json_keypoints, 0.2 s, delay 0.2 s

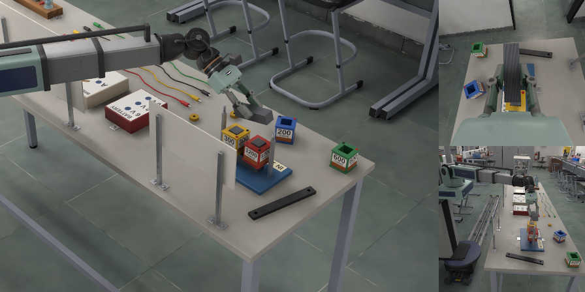R 713 -505 200, 12 -81 -57, -99 -5 -14, 29. Base. Camera -550 -1511 1260, 60 53 -59, 68 -73 4
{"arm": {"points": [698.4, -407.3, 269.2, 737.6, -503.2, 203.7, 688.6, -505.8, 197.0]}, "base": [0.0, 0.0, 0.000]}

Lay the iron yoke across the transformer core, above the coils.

{"arm": {"points": [716.7, -410.0, 242.9, 726.9, -490.9, 154.3, 706.9, -490.8, 154.1]}}
